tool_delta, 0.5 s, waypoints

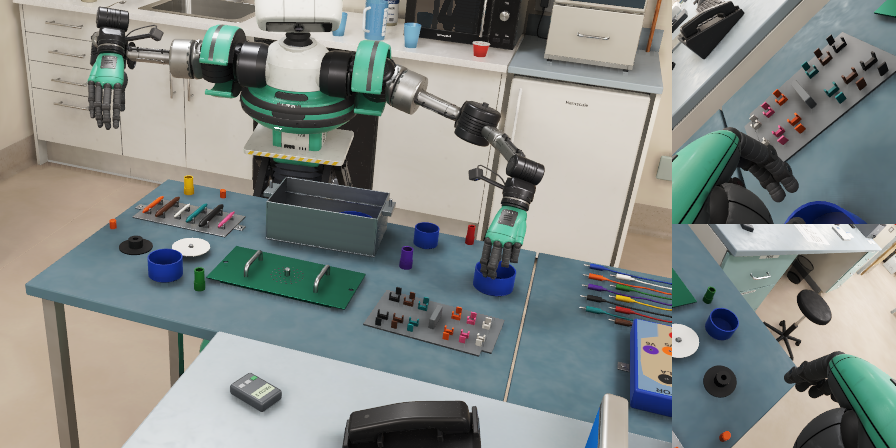R -468 633 1765, 1 100 0, 7 0 -100, 96, tips 15 -12 123, 21 106 124, 4 106 125, -13 107 122, -28 104 102. L 384 833 1491, 1 100 0, 44 0 90, 21, tips 15 -29 124, 23 -64 125, 6 -64 125, -9 -40 66, -21 -39 59. Base. Camera 1750, 3 45 89, 100 -6 0

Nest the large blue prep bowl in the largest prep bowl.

R500501500t500500500r500500500 L500500518500500501484t500494500i500510500m500510500r500500499l500500500
